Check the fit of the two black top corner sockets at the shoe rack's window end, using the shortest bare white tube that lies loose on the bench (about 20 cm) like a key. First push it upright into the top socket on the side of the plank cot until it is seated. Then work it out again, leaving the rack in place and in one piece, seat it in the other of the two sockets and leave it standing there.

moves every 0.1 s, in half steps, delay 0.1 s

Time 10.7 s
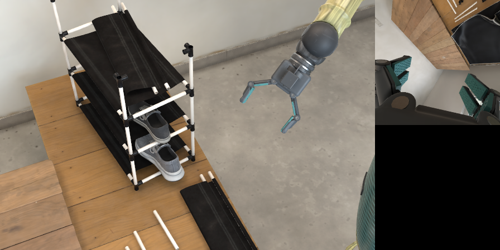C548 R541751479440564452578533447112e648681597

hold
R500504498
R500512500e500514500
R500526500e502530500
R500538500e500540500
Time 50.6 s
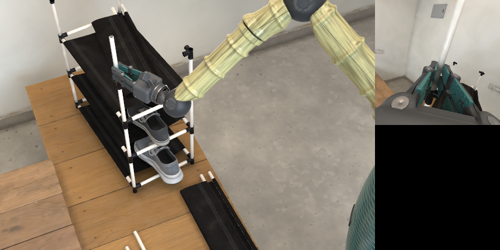C548 R439798575419496559559500581013e574722558

R502494498502496500500
R502492498502496500500
R502492498502496500500
R502494498502496500500
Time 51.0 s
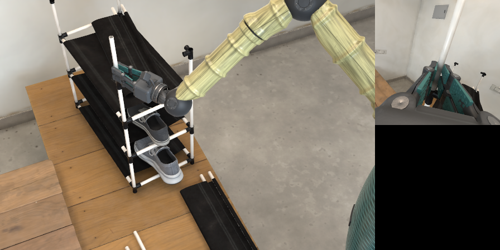C548 R439798575418495557557500582013e575722559

R503494497502496500500
R503494497502496500500
R500494498502496500500
R500494498502496500500
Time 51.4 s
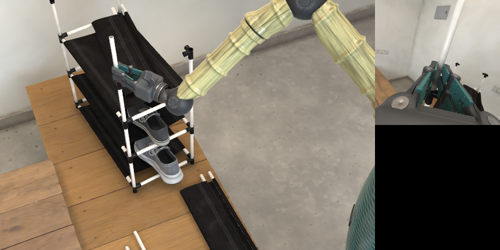C548 R440798575416495555555500584013e576722560

R503492497502496500500
R503492497502496500500
R502494498502496500500
R501494496
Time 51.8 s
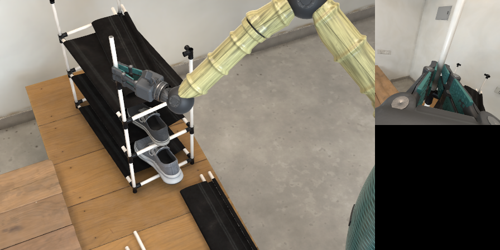C548 R440798575415496553553500585013e577722561

R501494496502496500500
hold
hold
hold
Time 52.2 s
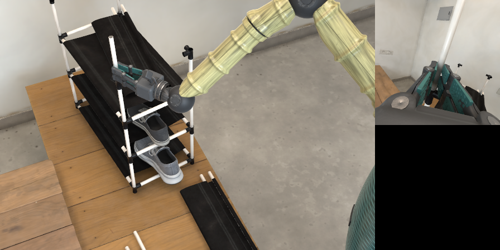C548 R439798575414496551551500586013e578722562

hold
R501494496502502500500
R501494496502504500500
R501496496502504500500
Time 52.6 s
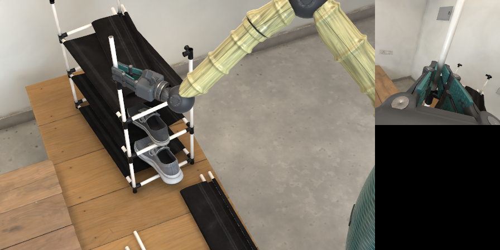C548 R439798575415496552552500585013e577722562

R501496496502504500500
R502496498502504500500
R502496498502504500500
R500496498502504500500
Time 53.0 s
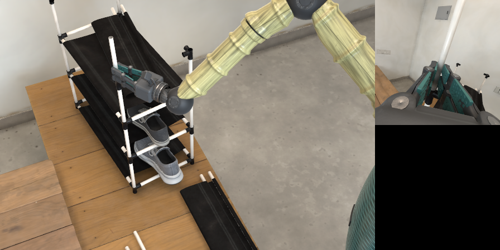C548 R439798574416495554554500584013e576722560

R500496498502504500500
R500496498502504500500
R502496498502504500500
R502498498502504500500
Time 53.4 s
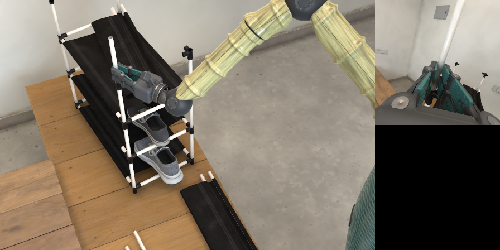C548 R439798574418495556556500583013e575722559

R501498496502504500500e494504499
R500498498502504500500
R500498498502504500500
R500498498502504500500
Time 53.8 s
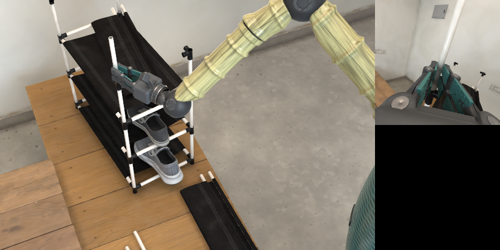C548 R439798574419495558558500581013e574723559

R500498498502504500500
hold
hold
R502496498
hold
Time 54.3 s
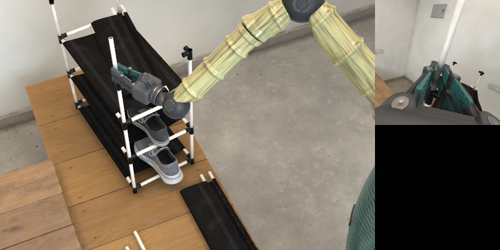C548 R439798574420495560560500580013e574723558

R500496498502502500500
R500496498502504500500
R500498498502504500500
R502498498502504500500
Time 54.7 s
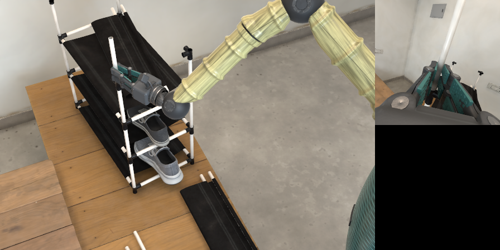C548 R439798574421495561561500580013e573723558

R502496500502504500500
R500496500502504500500
R500498498502504500500
R500498498502504500500
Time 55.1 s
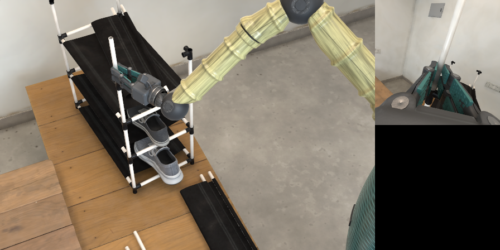C548 R439798574422495562562500578013e572723557

R500496498502504500500
R500496498502504500500
R500496498502504500500
R500496498502506500500
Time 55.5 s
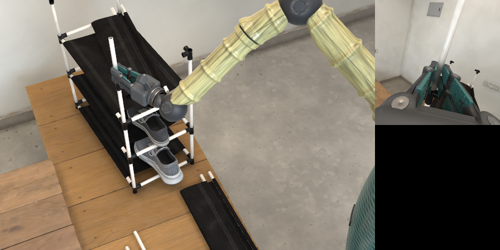C548 R439798574424495564564500577013e571723556

hold
R500498498502504500500
R502498498502504500500
R502496498502504500500
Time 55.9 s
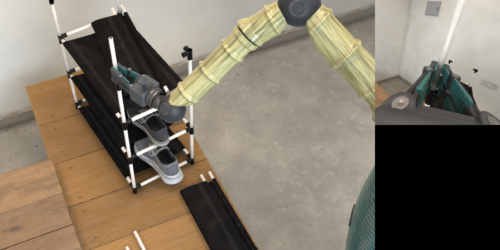C548 R439798574425495567567500575013e570723554

hold
hold
R500498500502502500500
R500498500502504500500
R500496498502504500500
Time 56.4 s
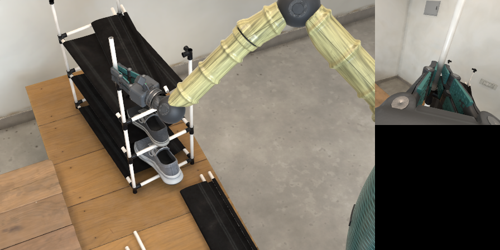C548 R439798574426495568568500574013e570723554

R502496498502504500500
R502496498502504500500
R500496498502504500500
R500498498502506500500
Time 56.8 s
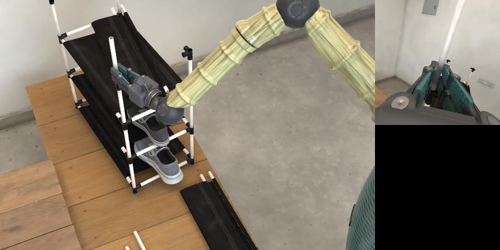C548 R439798574428495569569500572013e569724553

hold
R500496498502504500500
R500496500502504500500
R500496500502504500500
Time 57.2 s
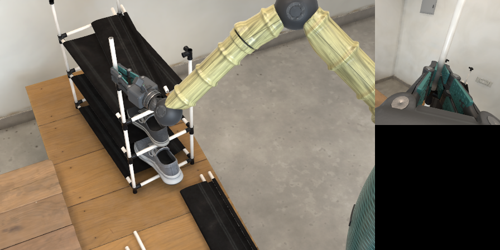C548 R439798574430495571571500570013e568724552

R500496498502504500500
R502496498502504500500
R502498498502504500500
R500498500502504500500
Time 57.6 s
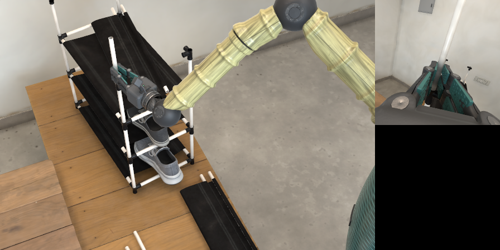C548 R439798574432495573573500568013e567724551

R500496500502504500500
R500496498502504500500
hold
hold
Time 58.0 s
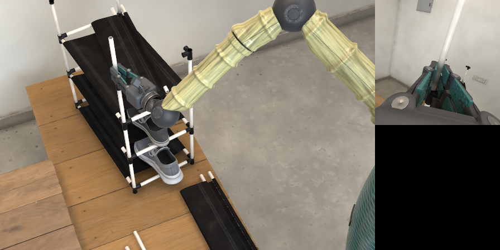C548 R439798574434495575575500566013e566724550

hold
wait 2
R502498500502504500500
hold
R500496498502504500500
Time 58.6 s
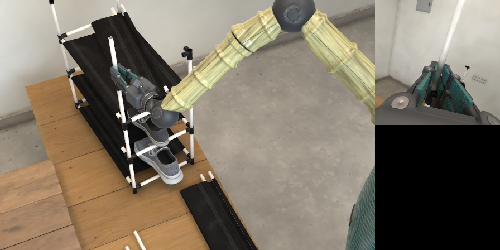C548 R439798574435495576576500565013e566725549

R500496498502504500500
R500498498502504500500
R500498498502504500500
R500496498502504500500
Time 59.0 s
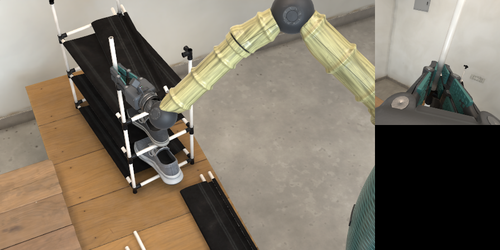C548 R439798574436495577577500564013e565725549

R500496498502504500500
R500498498502506500500
hold
R500498498502504500500
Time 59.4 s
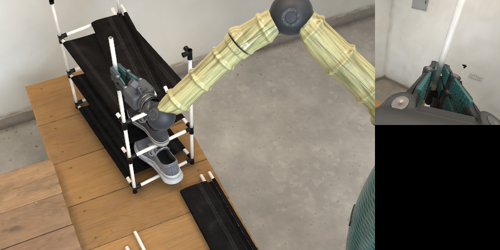C548 R438798573439495579579500561013e564726547

R502496500502504502500
R502496500502504502500
R500496500502504500500
R500496498502504500500
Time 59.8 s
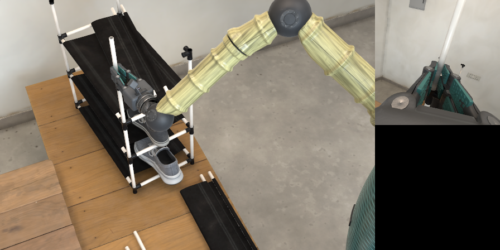C548 R439798573441495580580501560013e564726547

hold
hold
hold
R502500500
R500504500
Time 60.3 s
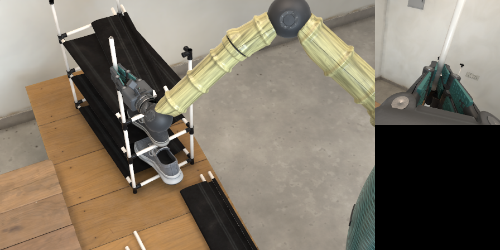C548 R439798573442495581581501558013e563726546

R500508500500502500500
R500510500
R502512500500498500500
R500512500500496498500
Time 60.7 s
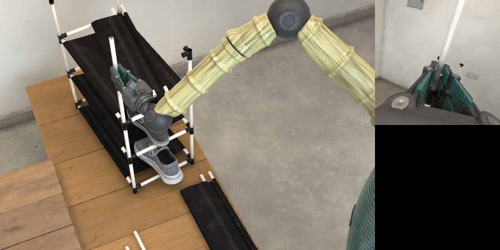C548 R439798573442495581581501558013e563727546

R500514500500494498500
R500514502500494498500
R502514502500492498500
hold
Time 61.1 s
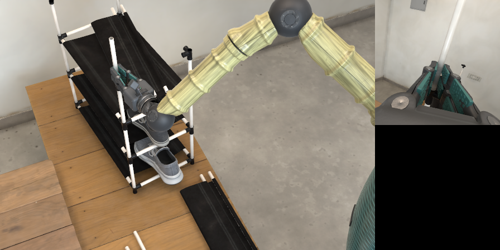C548 R439799573438495579579501562013e564726548

R500514502500494498500
R500516500500492498500
R502516500500492498500
R502516502500494498500
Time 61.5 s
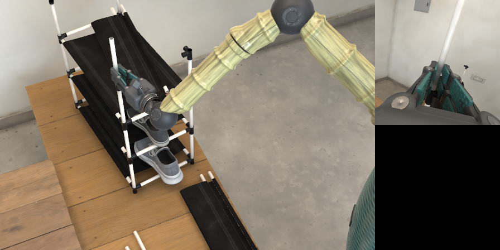C548 R439799573435494576576501565013e565725549

R500516502500494498500
R500516500500494498500
R500518500500494498500
R500518502500494498500
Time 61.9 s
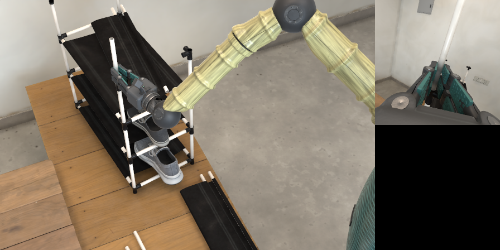C548 R439799573432494573573501568013e566725550

hold
hold
R500512500
R500510500
R500506502
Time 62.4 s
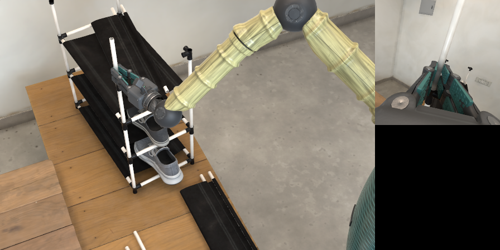C548 R439799574431494572572501569013e567725551

R500504500
R500502500
hold
hold
R500502500500498498510
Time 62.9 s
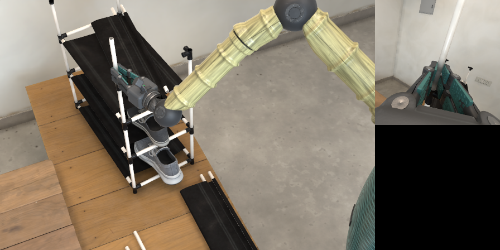C548 R439799574431495572572501569013e567724551

R500502500500498498508
hold
R500500498500500500500
R498500500498498498500e506502511
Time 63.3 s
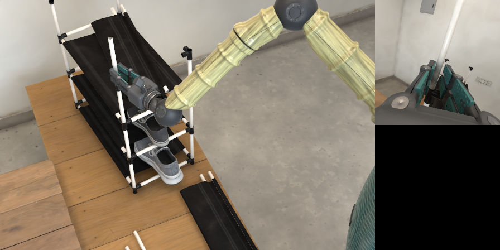C548 R439799574430495571571500570021e568724551

R497502503495492495500
R494502509493488492500
R492502510492486490500
R490502508490482488500
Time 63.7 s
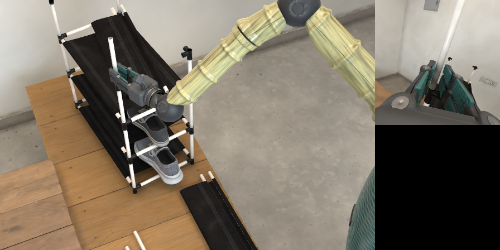C548 R438800576425502566566500575021e571723556

R488504508491482486500
R490504510491484486500
R490502506492484488500
R493500503495488493500
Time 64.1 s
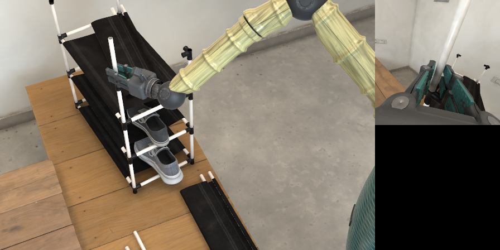C548 R435801577419513557558499582021e575722560

R498500502
hold
hold
hold
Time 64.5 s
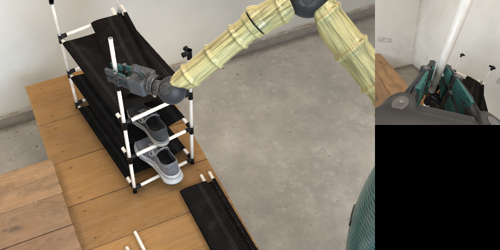C548 R435801578417515554554499584021e577722562

R500500500498500500496
R500502500
hold
R500502498
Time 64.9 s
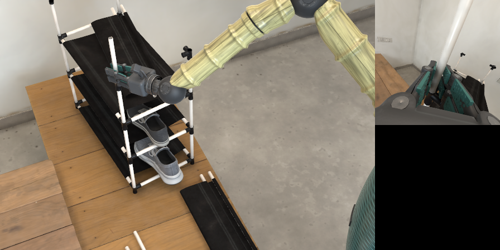C548 R435801578417516554554500584017e578722562

R500502498
R500504500
R500504500
hold
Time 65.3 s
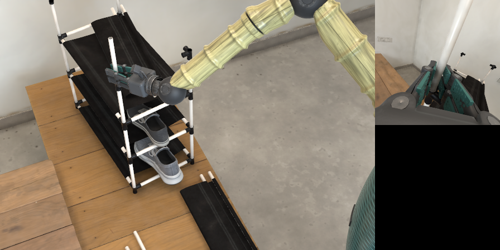C548 R435802578417516554554500584017e577722562

R500502498
hold
R500500500
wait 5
R500500498500500500492
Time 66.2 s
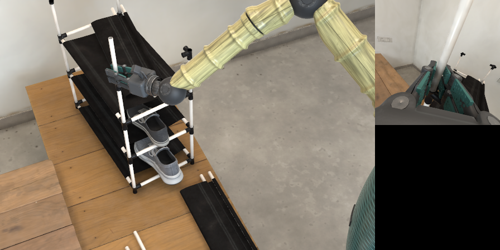C548 R435802578417515554554500584017e577722562

hold
hold
hold
R500500500500500498497
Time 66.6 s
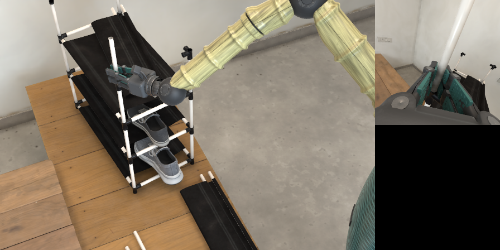C548 R435802577417515554554500584012e577722562

R500500500500500498497
R500500500502500500505
hold
R502500500500500498500
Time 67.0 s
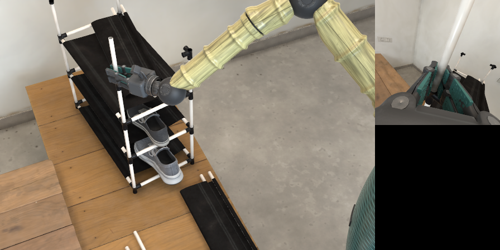C548 R435802577417515554554500584012e577722562

hold
R500500500
hold
hold
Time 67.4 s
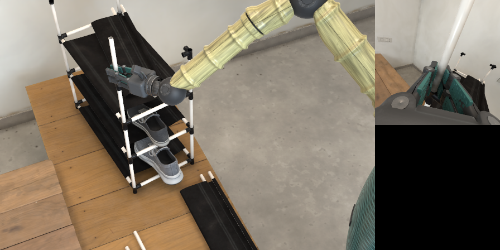C548 R435802578417516554555500584012e577722562

R500500500502500500504
hold
R500500500500500498500
hold
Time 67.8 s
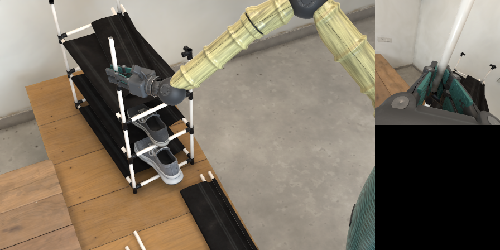C548 R435802578417515554555500584012e577722562

R500500500499500496500
hold
R500500500499500496500
R498500500497500493500
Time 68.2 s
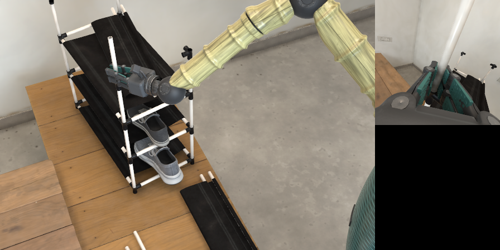C548 R434802578417517554555500584012e577722562

R498500498497500493500
R500502498497500493500
R500502498496500491500
hold
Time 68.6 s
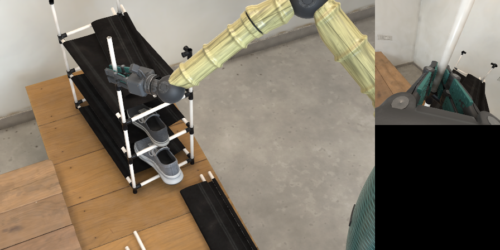C548 R434802578418519554555500584012e577721561

R500502500496500491500
R498502500496500491500
R498502500496500491500
hold
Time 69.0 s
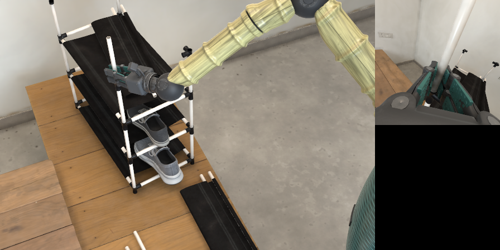C548 R434802578418523553554500584012e577720560

hold
hold
R500502500497500493500
R500502500495500493500
